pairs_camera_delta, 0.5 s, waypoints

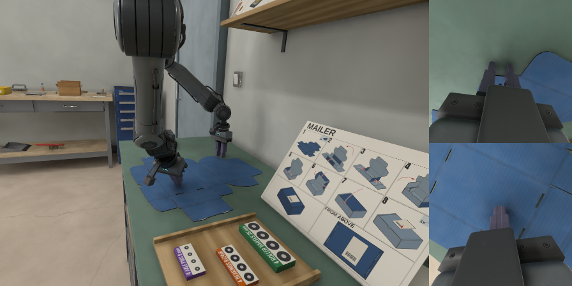R -129 134 823, 16 64 75, 93 16 -33, 0. L 30 55 1150, -6 96 28, 73 24 -65, 22. Base. Camera 395, 6 -96 -29

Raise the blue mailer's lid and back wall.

R: position x=-1 y=+9 z=+3 | L: position x=-1 y=+4 z=+1 rotation rx=+0.0 ry=-0.1 rz=+0.2 | base forward=+0 left=+0 turn_left=+0.0
